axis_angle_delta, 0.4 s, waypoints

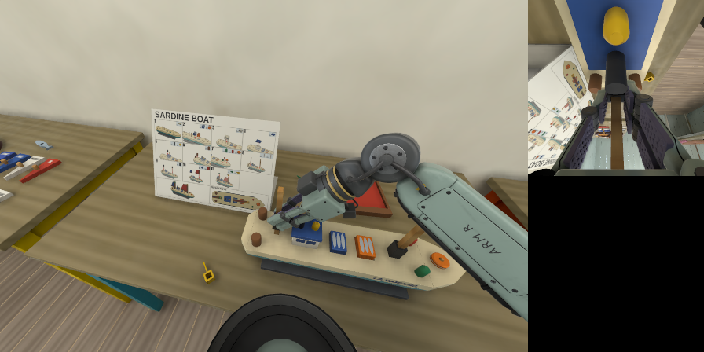R 485 32 966, -2 61 -79, -100 -1 1, 21. Base. Head 12 44. Camera 236 17 1333, 70 15 -70, 21 -98 0

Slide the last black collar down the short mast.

position: -0.1 0.0 -1.9; rotation: -0.87 -0.14 -0.48 0.3; gripper: 0.0
base: 0.0 0.0 0.0
